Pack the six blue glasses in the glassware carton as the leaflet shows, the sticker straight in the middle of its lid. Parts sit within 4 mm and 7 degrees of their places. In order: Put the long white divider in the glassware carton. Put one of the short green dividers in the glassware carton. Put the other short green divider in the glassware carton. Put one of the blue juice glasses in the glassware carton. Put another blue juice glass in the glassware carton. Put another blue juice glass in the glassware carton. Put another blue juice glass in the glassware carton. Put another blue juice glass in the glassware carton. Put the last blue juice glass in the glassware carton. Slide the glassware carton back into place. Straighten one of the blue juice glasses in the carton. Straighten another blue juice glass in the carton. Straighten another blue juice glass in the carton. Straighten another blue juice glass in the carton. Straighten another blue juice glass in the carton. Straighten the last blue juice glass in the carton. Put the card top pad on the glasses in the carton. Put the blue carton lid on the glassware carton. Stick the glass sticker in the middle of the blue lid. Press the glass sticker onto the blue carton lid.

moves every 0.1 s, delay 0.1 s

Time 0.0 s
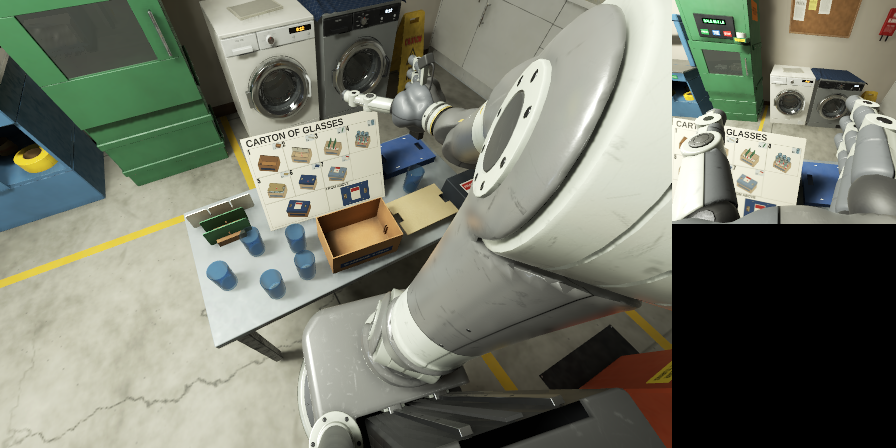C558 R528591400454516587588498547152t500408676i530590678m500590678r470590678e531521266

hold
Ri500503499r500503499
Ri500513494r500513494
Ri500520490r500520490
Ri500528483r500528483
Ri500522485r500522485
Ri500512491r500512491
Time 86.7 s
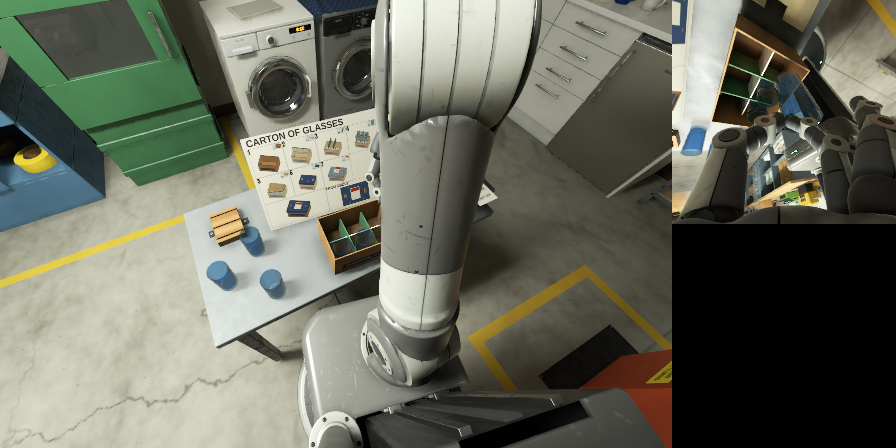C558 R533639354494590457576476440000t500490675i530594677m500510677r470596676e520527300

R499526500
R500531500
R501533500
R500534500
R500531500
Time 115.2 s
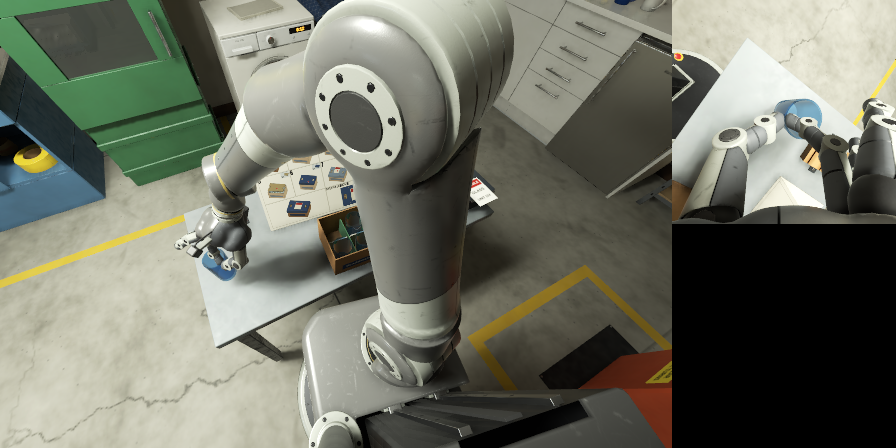C558 R430654318466592480416480550000t500490675i530606671m500510678r470607670e511525288

R528459526i500496502r500492505
R535463526500498500500
R543471524500497500500i500497501r500497501
R550479521500497500500i500497501
R554489517500497500500i500496502r500499500
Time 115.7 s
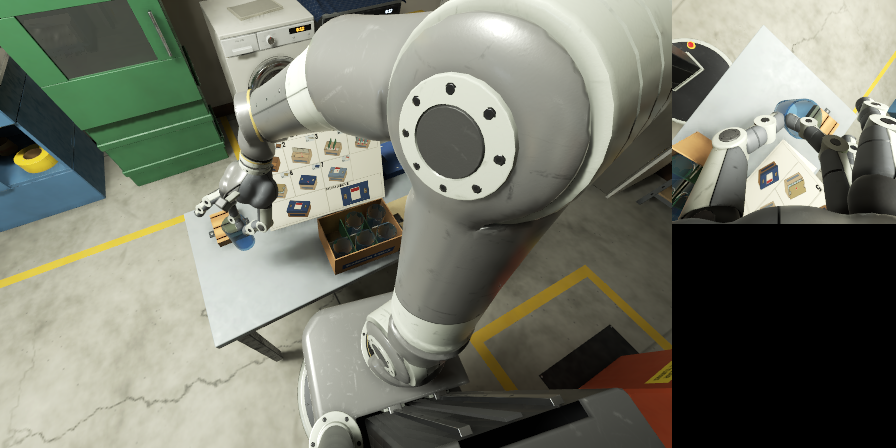C558 R449634332466592480414478546000t500490675i530600674m500510678r470598675e523522278

R557496515i500495502r500497501
R557501514500498500500
R557504515500497500500
R557506516500497500500
R556508517500497500500
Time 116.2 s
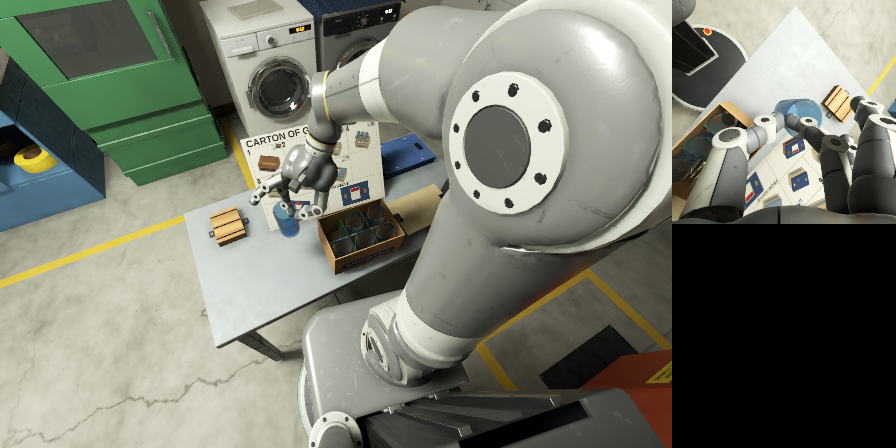C558 R480633340465591479412477542000t500490675i530595676m500510678r470596676e530521273

R551510517
R544510517500498500500
R534509514
R524507510500499499500
R512504505500499499500
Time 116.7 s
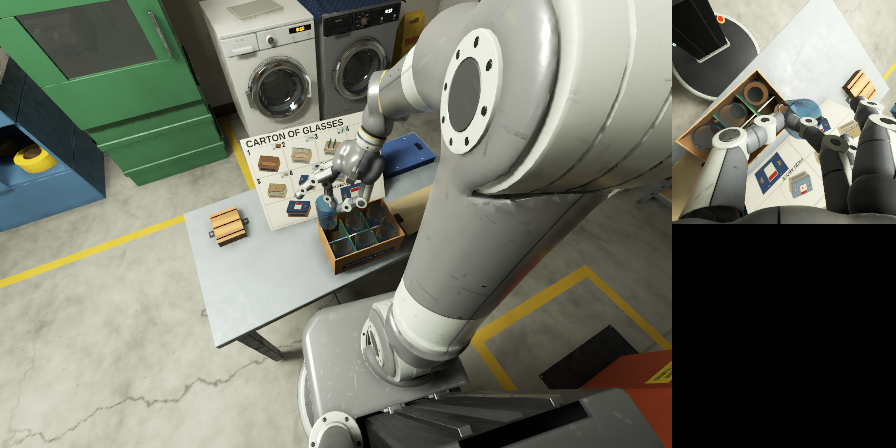C558 R503638349465591478411476539000t500490675i530595676m500510678r470595676e530522280

R504501501
hold
hold
R501508501
R502518502
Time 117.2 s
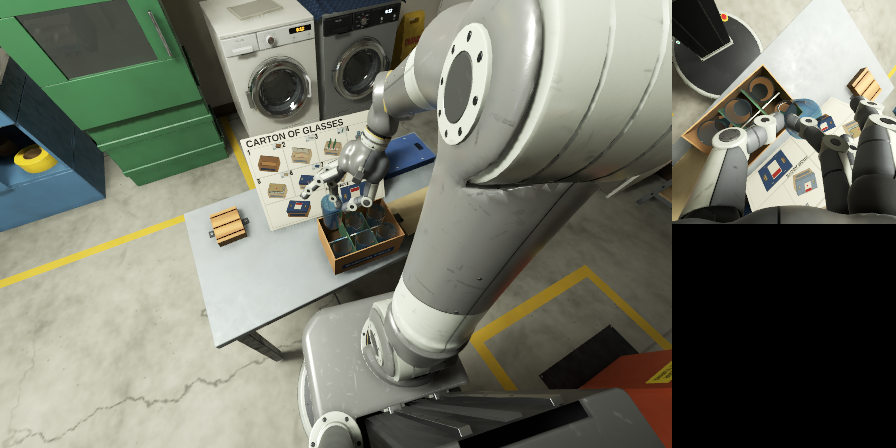C558 R505639349466591477411476538000t500490675i530595676m500510678r470595676e530522282

R502526502501500500500
R501529500
R501532499
R501533500
R500531501e491507524
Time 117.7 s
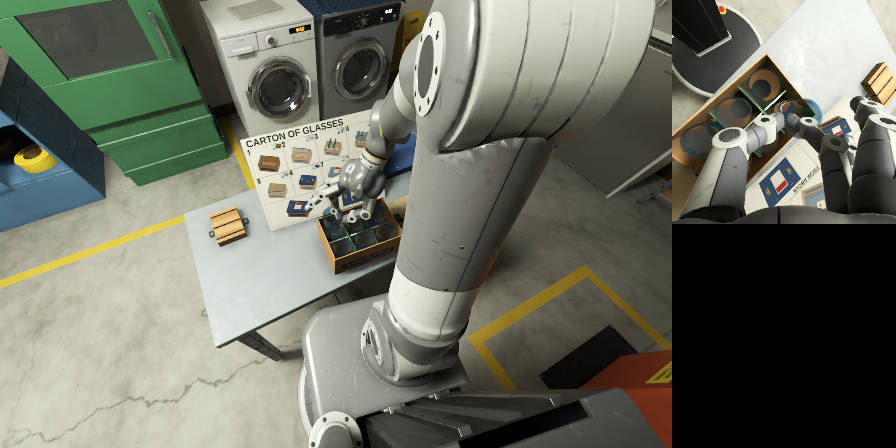C558 R506655350466591478411476538000t500490675i530595676m500510678r470595676e528524292

R500527500e491507521
R500520499e495506515
R501513499
R501509500
R500507500
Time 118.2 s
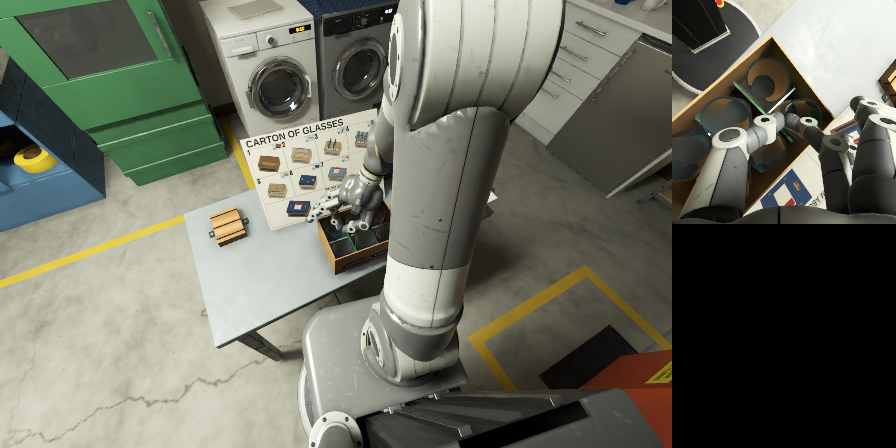C558 R506667350466591478411476538000t500490675i530595676m500510678r470595676e525527302

R500504500
hold
hold
hold
Rt500501500i500512494m500505499r500512494
Rt500501500
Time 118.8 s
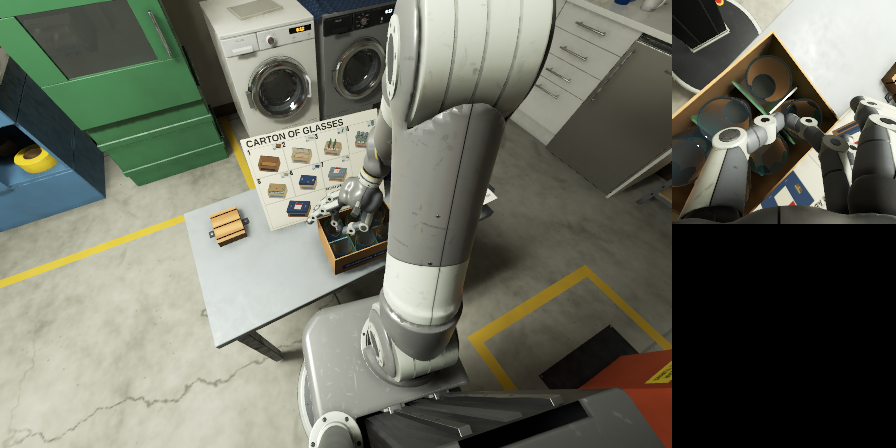C558 R506668350466592478411476538000t500490675i530595676m500510678r470595676e524528303

Rt500501500i500511494m500505499r500511494
Ri500511493m500505499r500511493
Ri500511493m500505499r500511493
Rt500499500i500511492m500506500r500511492
Ri500510492m500508501r500509492
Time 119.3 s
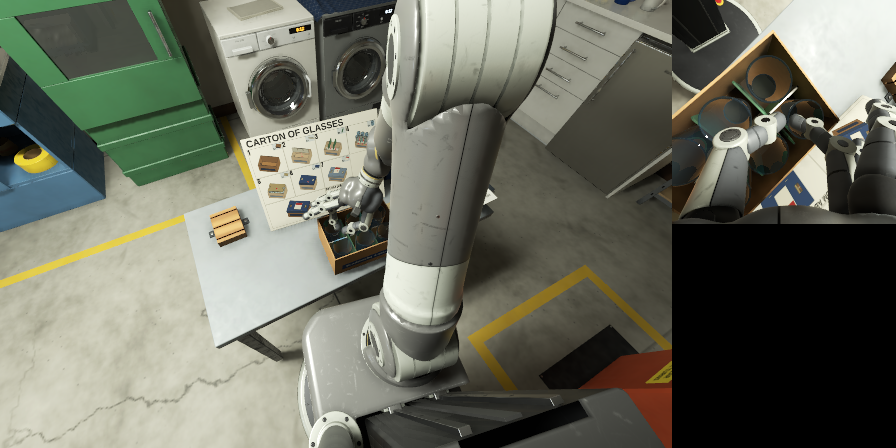C558 R506668350466591478411476538004t500491675i530612666m500518676r470613666e524528303

Ri500510492r500504497
Rm500504501
Ri500505496
Rr500504496
Ri500502498r500505496
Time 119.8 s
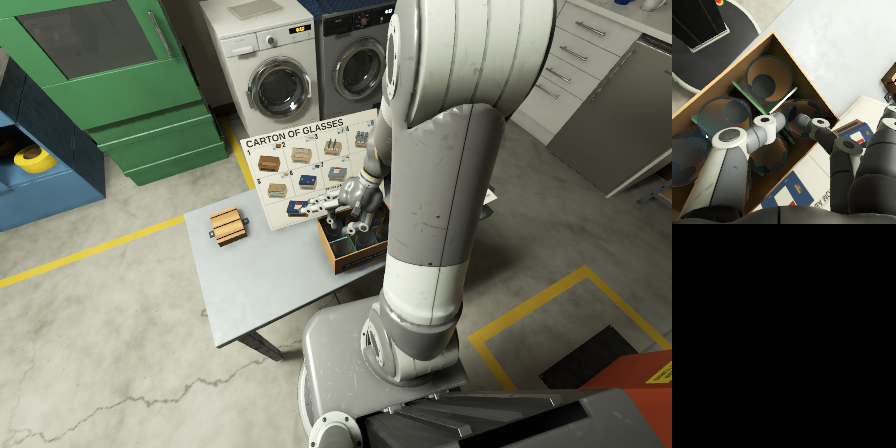C558 R506668350466591478411476538012t500490675i530626656m500525678r470621661e524528303

R500500500499500500500r500505495
R499499500498500496500
R499497501496500491500
R499491500497500493500
R500486500
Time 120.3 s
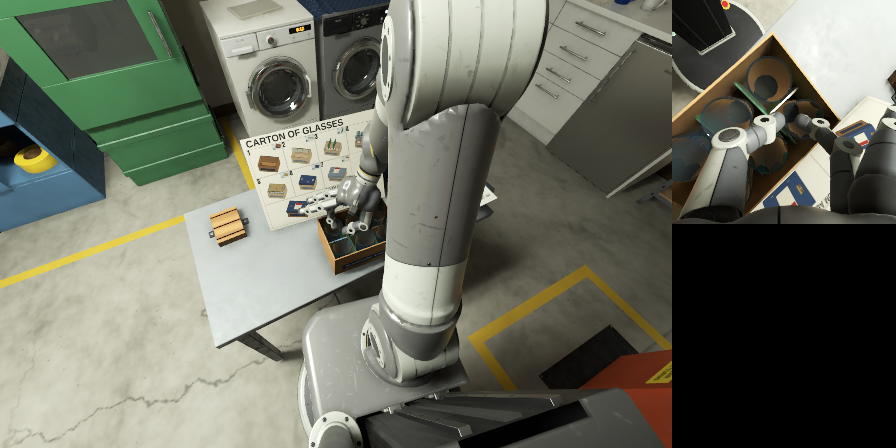C558 R506668350472593475410483539013t500489676i530627655m500525678r470626655e523528303

R501480500
R500476500
R499477500m500501500
R500481500
R500490500
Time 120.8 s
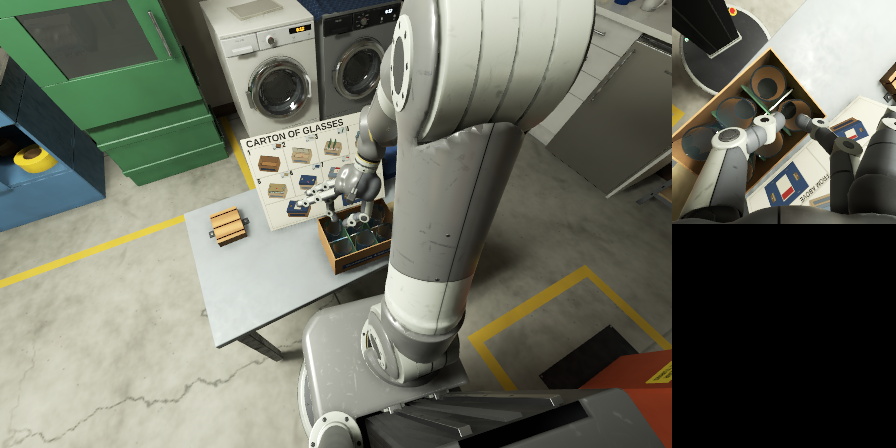C558 R506657350474593475409485539013t500489676i530627655m500525678r470626655e525525295

hold
hold
R500500500
Rt500492499i500498502m500508500r500494506
Rt500491500i500490509m500512502r500490508
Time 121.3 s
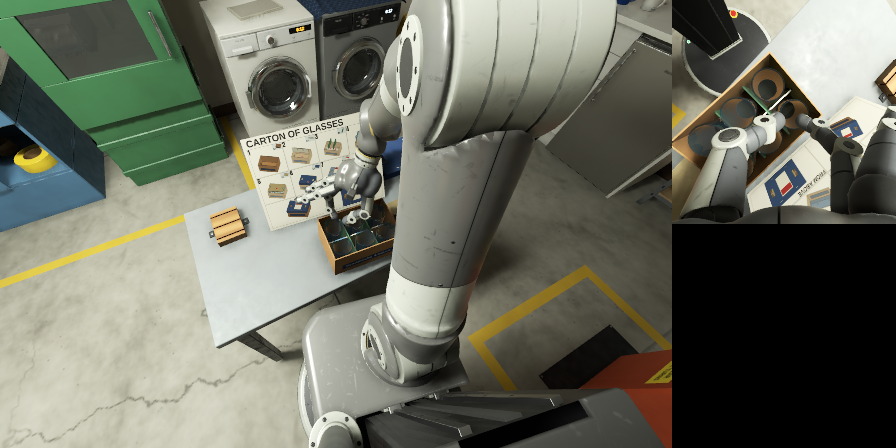C558 R506654350474593474409485539013t500489676i530627655m500526678r470626655e525524293

Rt500482505m500512502r500490508
Rt500482504i500490508m500512501r500490508
Rt500482503i500489508m500512501r500489507
Rt500482503i500489508m500512501r500489507
Rt500482502i500489507m500512501r500489507
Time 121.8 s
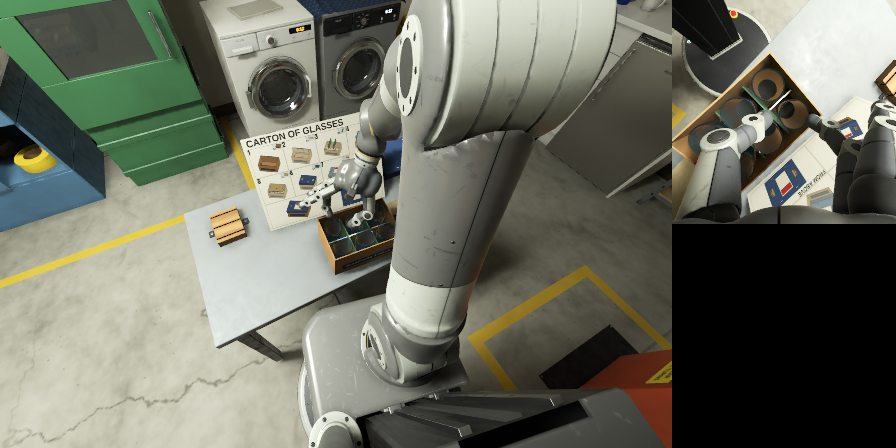C558 R506654350474593474409485539050t500470679i530614666m500543680r470613666e525524294

Rt500482501i500489507m500512500r500489506
Rt500482500i500489506m500512500r500488506
Rt500481499i500488506m500512499r500488506
Rt500483499i500488506m500512499r500488505
Rt500487499i500488505m500512498r500488505
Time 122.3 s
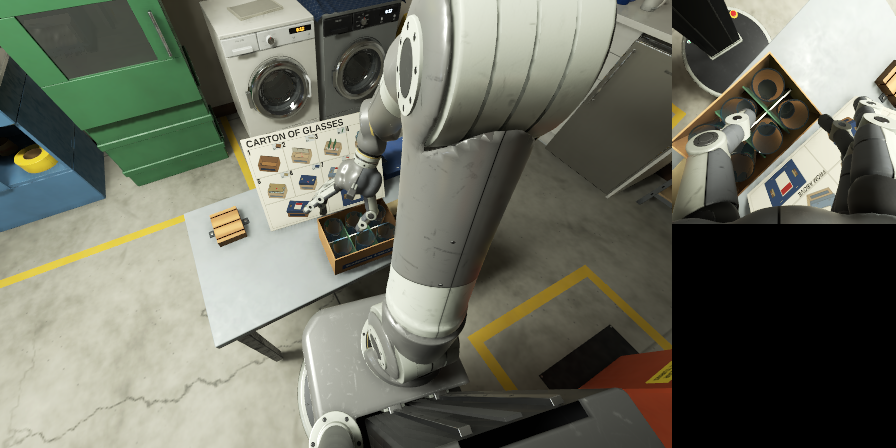C558 R506654350474593474409485539093t500445681i530597676m500561680r470595676e525524294

Rt500490499i500488505m500512498r500488504
R502500501501499499500t500490499i500482506m500511498r500482505
R510500504504496498500t500491499i500482505m500508499r500482505
R519500508509493497500t500490499i500482505m500506499r500482504
R527500511516491495500t500490499i500482503m500505500r500482503
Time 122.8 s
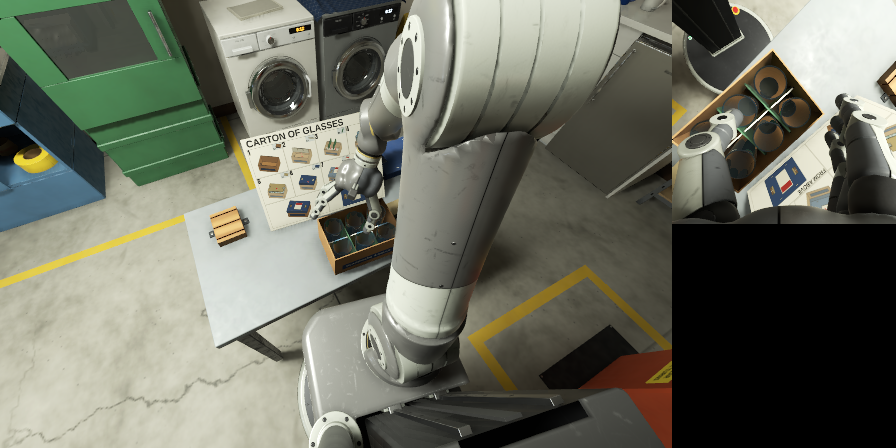C558 R508654350476594476408486536126t500428680i530575685m500578678r470573684e526524293

R533500513522489493500t500491499i500482503m500505500r500482502
R536500514525488491500t500492499i500482502m500505500r500482501
R538502515525487490500t500493498i500482501m500505499r500482500
R542505518521486488500t500493498i500482500m500506499r500482499
R547506521515485486500t500493498i500482499m500506499r500482498
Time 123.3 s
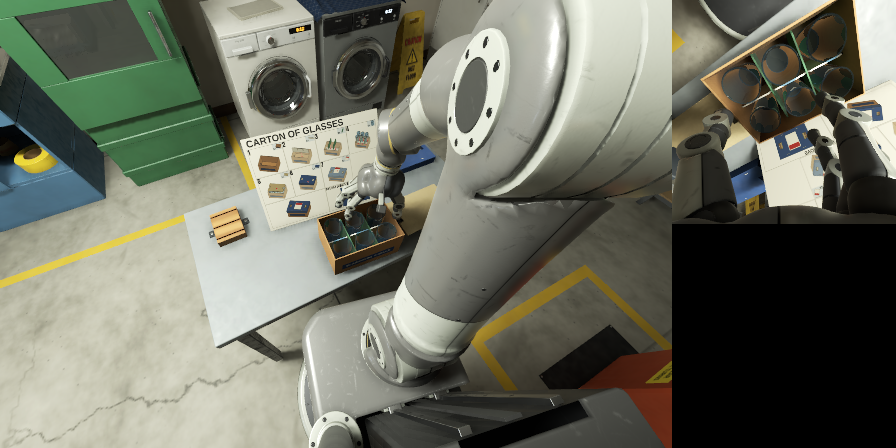C558 R526655359490599510401489510147t500416678i530548689m500586678r470546687e531521278

R550508524502484487500i500482498m500505499r500482498
R549511525489484488500t500495499i500482497m500505499r500483497
R543513524480486491500t500495498i500482497m500506498r500483496
R537514521476487493500t500494497i500482496m500506498r500483495e500522569
R536520519476487495500t500493497m500506498r500483494e512529570
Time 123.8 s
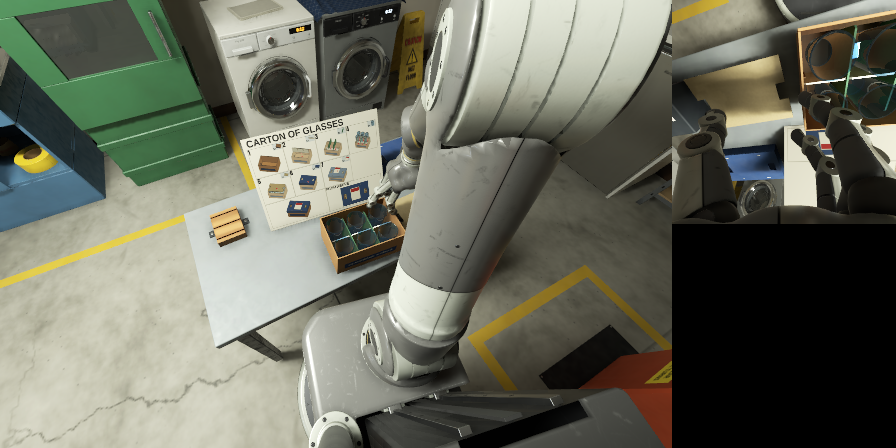C558 R551659371506600505402507480152t500407675i530527687m500595676r470520683e530525295

R536524518476487496500i500484496r500484494e520534566
R532526515482488496500t500495498r500484493e520532553
R527528511490489496500t500497498r500485492e513525535
R519525504498493496500r500486492
R512522500m500496502r500490493
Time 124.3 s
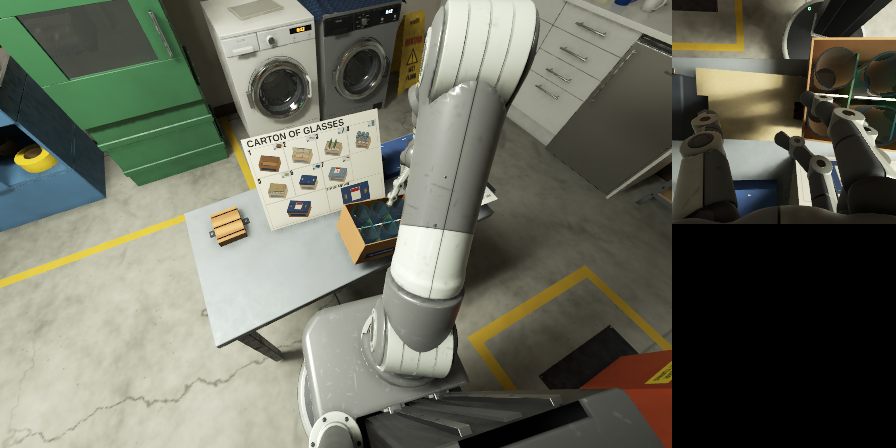C558 R565664379510594466409495459152t500399672i530533687m500603672r470495673e539540326

Rt500499499m500493503r500493494
R507519497t500498499m500490504r500496495
Rm500487506r500496495
R506519497506498492500t500499500m500486507r500497495
Rm500490506r500497495
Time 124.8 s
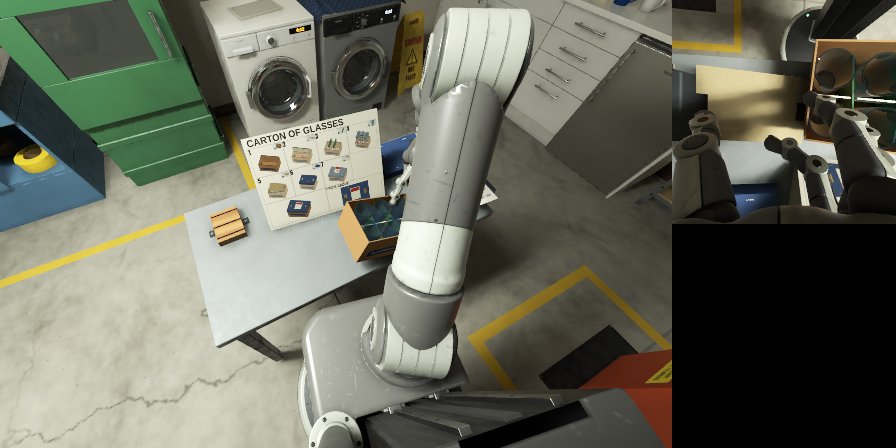C558 R566664380508593464410491458152t500397670i530535688m500603672r470483664e540542329

Rt500501501m500492505r500497495
Rt500502501r500497495
Rr500498495
Ri500494498m500491505r500498495
Rt500499500i500507498r500498495
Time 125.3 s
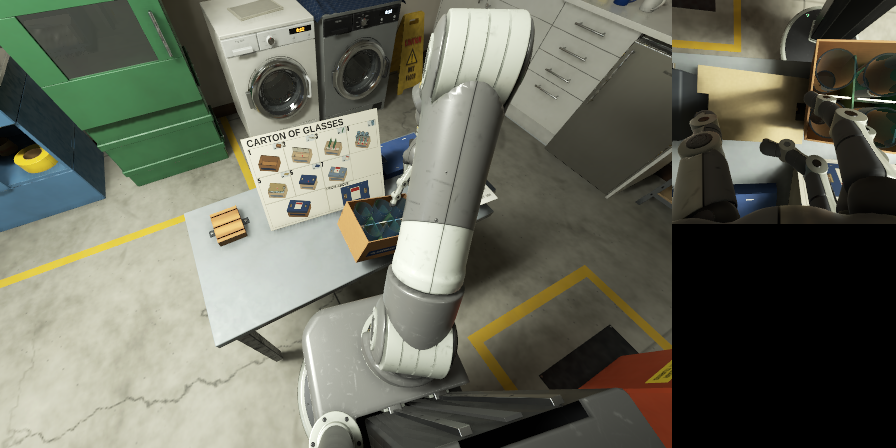C558 R567664380508593464410491457152t500398671i530536688m500601673r470479656e541542329

Ri500507498m500492503r500498495
Ri500507498m500498500r500498495
Rt500501500i500500498m500500499r500498495
Ri500488499m500501499r500498495
R505515497t500501500i500480501m500502499r500499495
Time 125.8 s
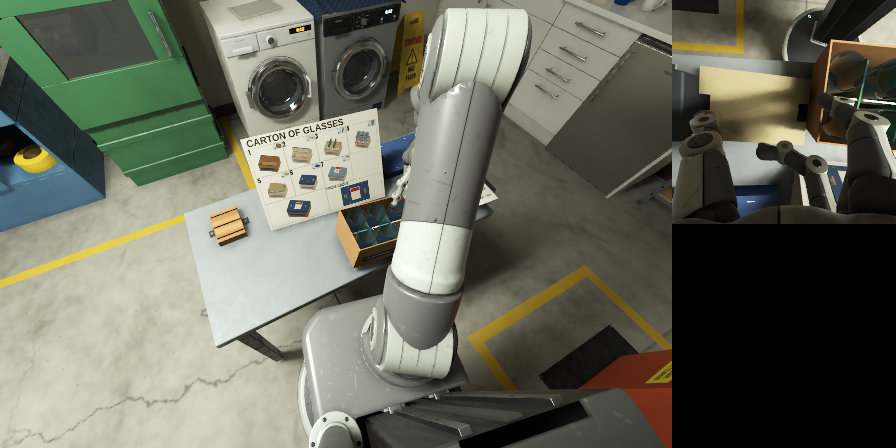C558 R567665380510593464410493457152t500397671i530558682m500599674r470476648e540542329

Rt500499499r500499495
Rt500498499r500499495
Ri500475502r500499495
Rt500499500r500499495
Rr500500495
Rt500501501r500500495
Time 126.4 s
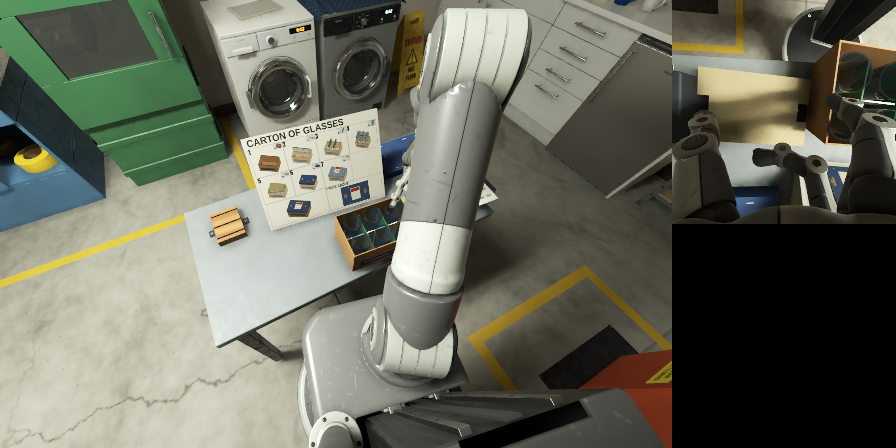C558 R567666379510593464410493458152t500396670i530564681m500601673r470474639e540542329

Rt500502501r500500495
Ri500493501r500500495
Ri500494501r500500495
Ri500495501r500500495
Rt500499499r500500495
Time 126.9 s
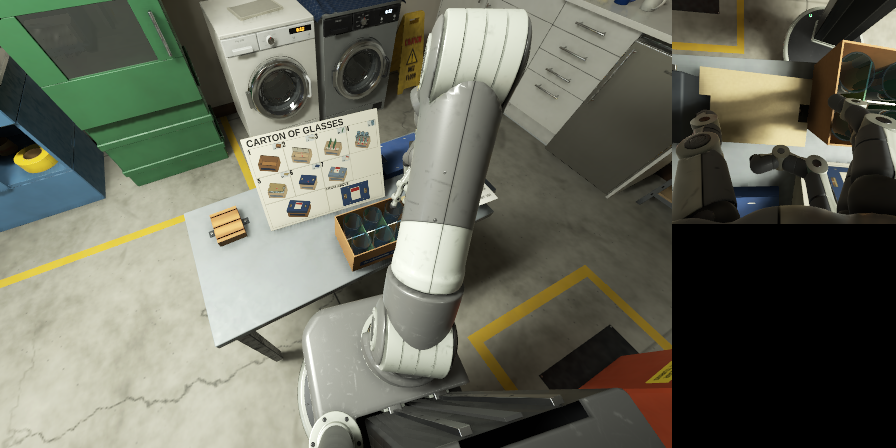C558 R567666380510593464410493457152t500398672i530567680m500601673r470474630e540542328

Ri500493504r500500495
Ri500493504r500500495
Ri500493504r500501495
Ri500493504r500501495
Rr500501496
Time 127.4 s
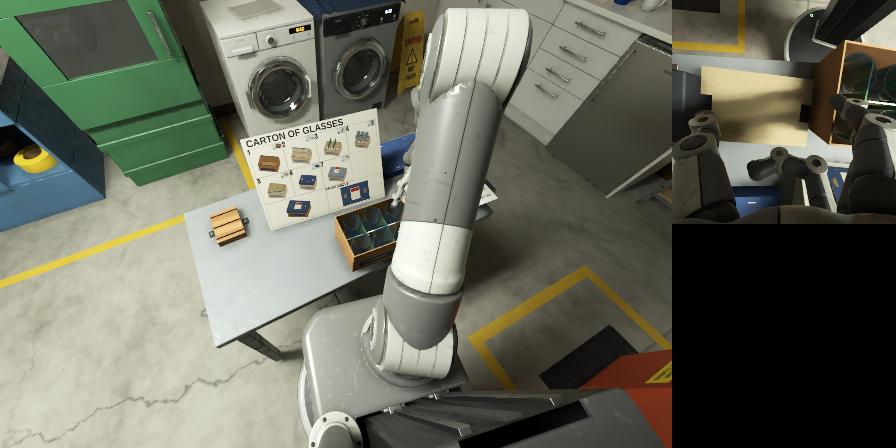C558 R568666380510593465410493457152t500398671i530569680m500601673r470474622e540542328

Ri500492503
Ri500489503
Ri500486503
Ri500485502
Ri500483502
Ri500482502
Ri500483502
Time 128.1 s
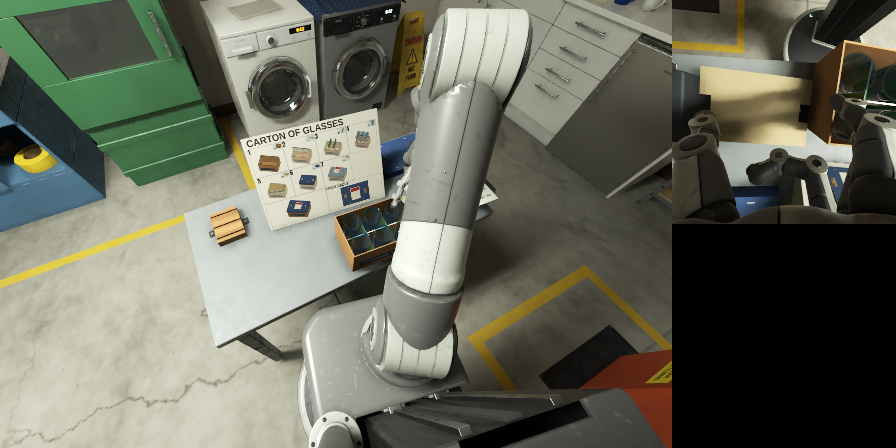C558 R567666380510593464410493457152t500397671i530568681m500601673r470475619e540542328

Ri500485502
R502511498i500486502
R502506498i500489503
R501502498i500491503
R500499498i500493503
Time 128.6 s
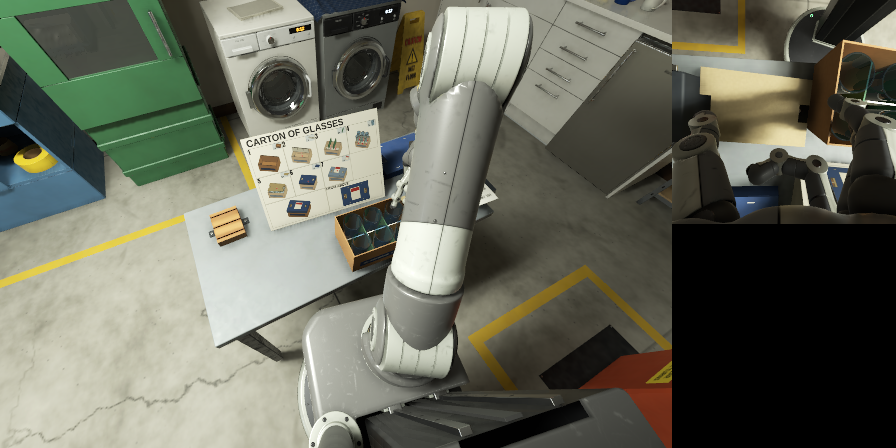C558 R567665379511593465410494457152t500397671i530566681m500601673r470475619e539542328

R500494499i500493503
R501488499
R503481501
R507478502i500498498
R511480504i500507497
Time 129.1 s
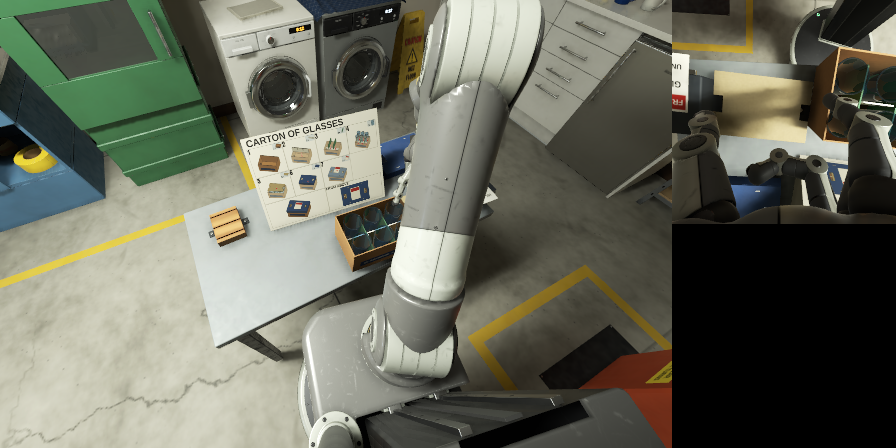C558 R568659379515594469410500456152t500397671i530560684m500601673r470475619e538538323

R513482505i500507497
R511487504i500506497
R506493503i500503497
R501499501i500501498
hold
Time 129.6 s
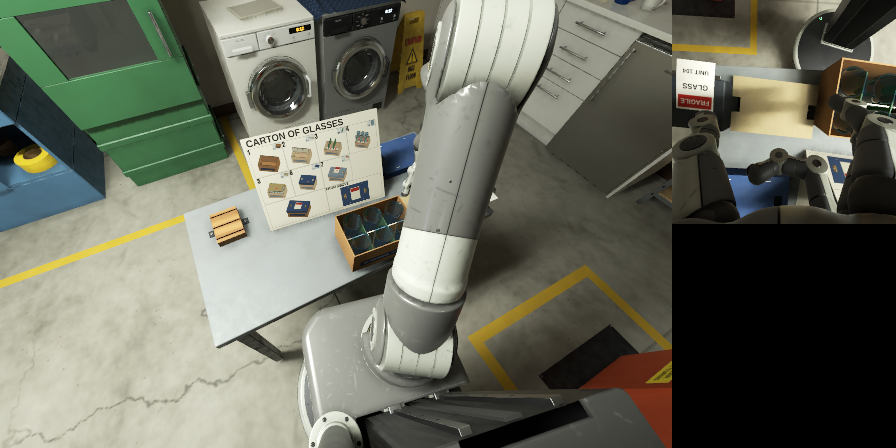C558 R573651381515594469410500456152t500397670i530567679m500601673r470475619e539537320

hold
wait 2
Rt500501501i500503500m500499501r500504515
Rt500503502i500510500m500496502r500526545
Rt500506504i500516501m500492504r500576562
Rt500509504i500515500m500491504r500597546
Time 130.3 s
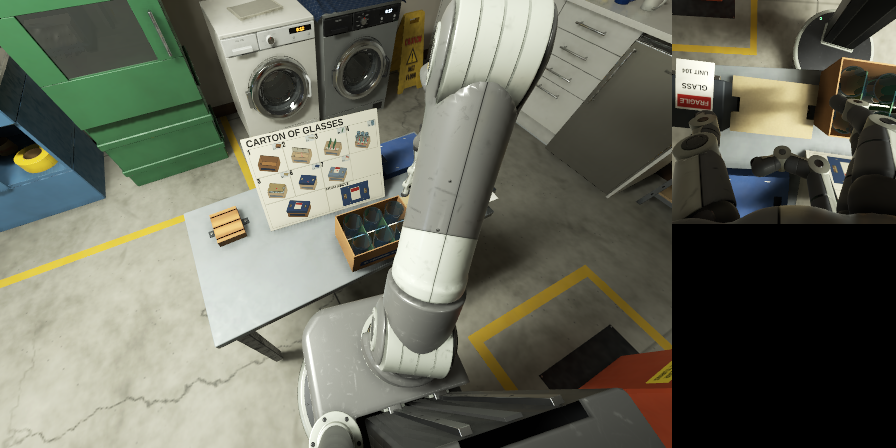C558 R573652381515594469410500456152t500398671i530570679m500600674r470479637e539537320

Rt500507504i500509500r500584517
Rt500505502i500507499r500552496
Ri500506499r500526494
hold
R501501499r500505498
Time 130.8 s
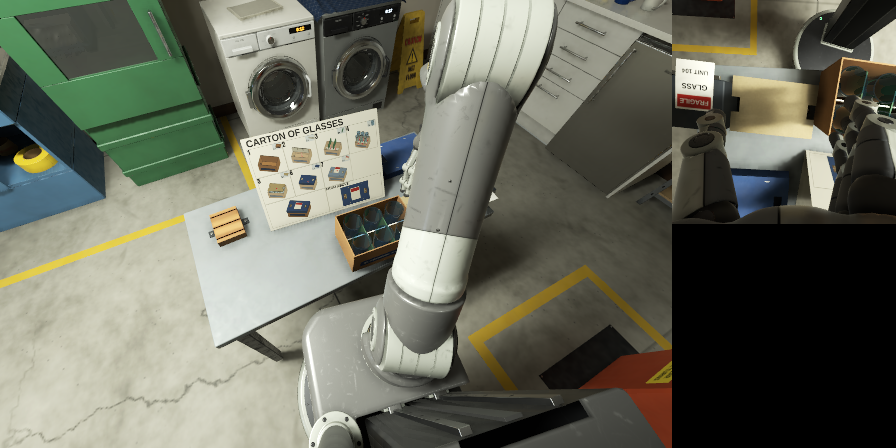C558 R573652381515594469410500456152t500407676i530589678m500591678r470585680e539537320

R506506495500501500500
R511512491500503500500
R514515488500504500500
R514516488500504500500
R512516489500504500500
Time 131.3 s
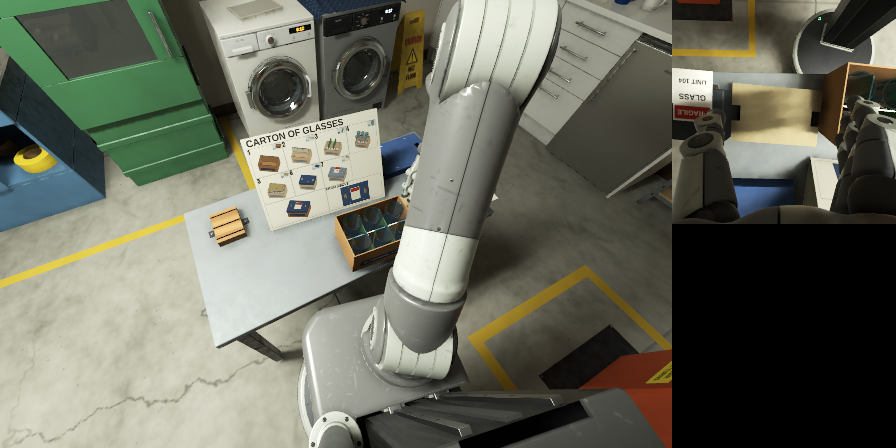C558 R577656377514594468409500459152t500407676i530591678m500591678r470590678e540537321

R510516490501503500500
R506516494501502500500
R502514497
R498512498
R494509497
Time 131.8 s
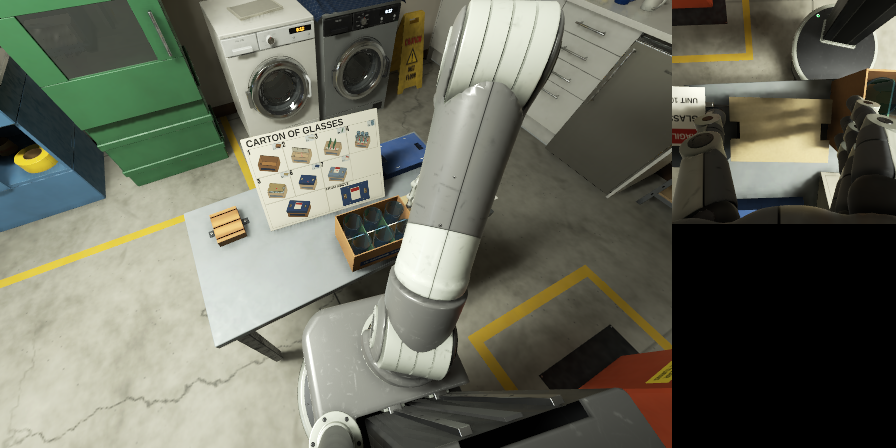C558 R581665373513594468407500464152t500407676i530591678m500591678r470590678e543539323

R491505497
R488502497
R485501496
R482501495
R481501495m500502499
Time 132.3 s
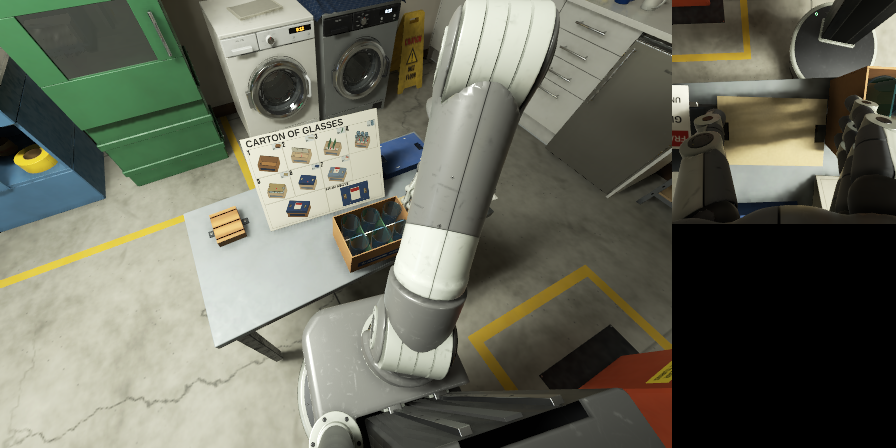C558 R576667372513594468407500463152t500407676i530589679m500589679r470589678e541539323

R482500496i500503499r500502499
R483500496m500503499
R484500496
R489500497i500504498r500502499
Rm500503499r500502500
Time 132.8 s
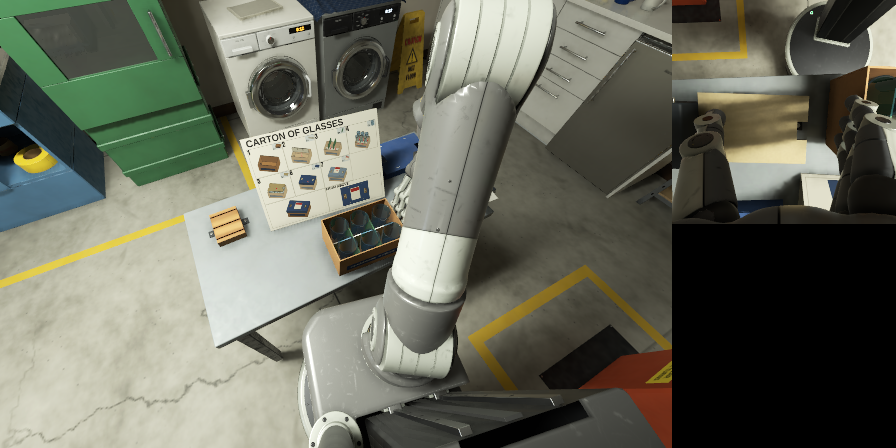C558 R568667370513594468407500463152t500407676i530589679m500590678r470590678e538537320

hold
hold
R502495501t500504500i500499499m500498499r500498500
R506489502t500504502i500499500m500499500r500498500
R508483503t500514505i500492503m500493502r500493502
